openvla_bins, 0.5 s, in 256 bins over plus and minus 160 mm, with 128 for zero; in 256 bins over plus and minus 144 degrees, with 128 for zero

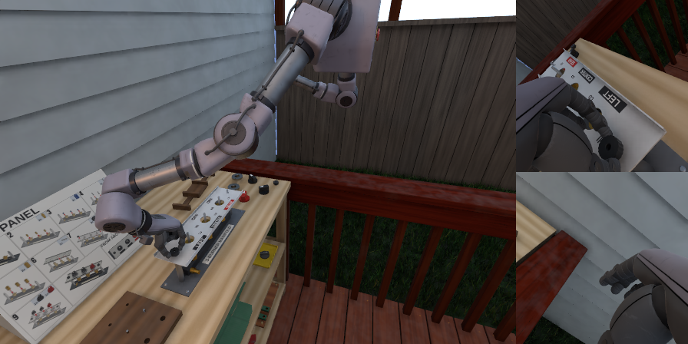R 27 -323 1386, 5 87 49, -93 -14 33, 96, tips 15 -12 123, 26 105 124, 5 106 125, -16 106 122, -40 102 103. L -242 221 761, 3 87 50, -56 42 -71, 10, tips 16 -30 124, 22 -65 125, 5 -45 63, -12 -43 56, -28 -40 51. Base. Camera 686, -4 -87 -49

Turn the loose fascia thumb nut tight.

128 128 128 128 128 128 255 128 128 128 128 128 128 128 128 128 128 128 128 128 128 128 128 127 128 128 129 128 0 128 135 130 129 121 130 128 128 128 128 128 128 128 128 128 128 128 128
